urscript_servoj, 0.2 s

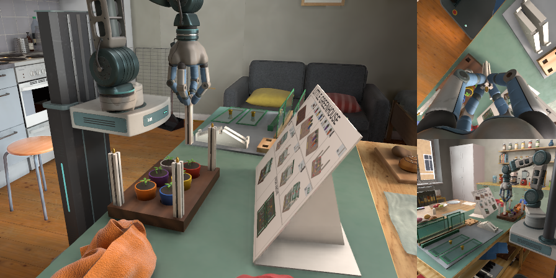R joints 61 -57 -13 126 -1 67 -6, 396 -155 1016, 1 1 -100, 100 8 1, 12, tips 0 -15 156, 15 0 157, 0 15 157, -15 0 157. Torso joints 578. Base. Camera 795 -989 1234, -35 87 -35, 93 38 1
servoj([1.0566, -1.0024, -0.2331, 2.1934, -0.0214, 1.1745, -0.1101])
rq_move(237)
set_thumb([0.000, -0.015, 0.156])
set_index([0.015, 0.000, 0.157])
set_middle([0.000, 0.015, 0.157])
set_ring([-0.015, 0.000, 0.157])
set_torso([0.578])
set_base([0.000, 0.000, 0.0000])

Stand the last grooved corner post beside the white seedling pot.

servoj([1.1732, -1.0117, -0.2711, 2.2617, -0.0026, 1.1478, -0.2350])
rq_move(255)
set_thumb([0.000, 0.004, 0.145])
set_index([-0.013, 0.000, 0.137])
set_middle([-0.001, -0.015, 0.137])
set_ring([0.016, 0.000, 0.136])
set_base([0.000, 0.000, -0.0003])
